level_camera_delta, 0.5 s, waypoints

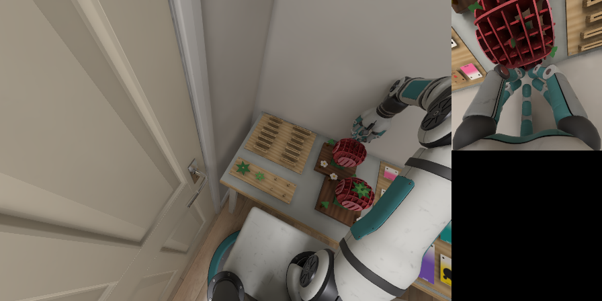R 572 679 463, 1 100 0, 21 0 98, 21, tips 0 -18 147, 17 -6 146, 11 15 146, -11 15 147, -17 -6 146. Base. Camera 831, 0 87 50, 100 0 0

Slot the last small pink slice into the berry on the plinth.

R498487498500500500503t500498500i501500500m501500500r500500500l500500500 B499499500
